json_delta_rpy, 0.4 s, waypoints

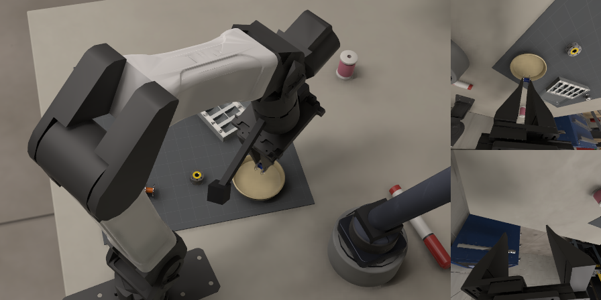R 338 -310 121, 44 10 -89, -41 91 -10, 75. L 156 85 53, 14 -27 -95, 91 42 1, 11. Camera -326 396 919, 50 -26 -83, -40 -91 4

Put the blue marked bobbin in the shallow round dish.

{"left": {"position": {"x": -0.4, "y": 0.2, "z": -23.8}, "rotation": {"roll": -0.8, "pitch": -0.4, "yaw": 0.0}, "grip": 0.11}}
